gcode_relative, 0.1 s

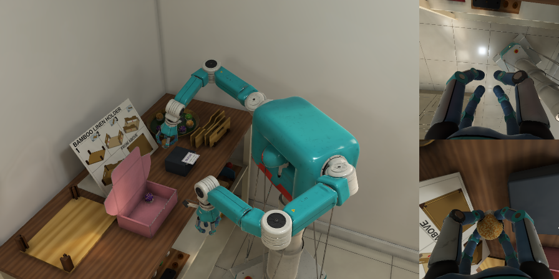R 425 -483 117, 24 -17 -95, 32 94 -9, 27, tips 0 -20 122, 20 0 122, 0 21 122, -21 0 122. L 458 75 98, 0 0 -100, 0 -100 0, 26, tips 0 20 123, 19 0 123, 0 -19 123, -19 0 123. Base. Camera 861 974 1261, -34 -73 -60, -90 43 -2

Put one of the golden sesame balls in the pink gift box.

T1 G91 G1 X7.4 Y22.7 Z2.2 A-0.3 B-0.5 C1.6 S13.1
T2 G91 G1 X0.0 Y0.0 Z0.0 A0.0 B0.0 C0.0 S26.1
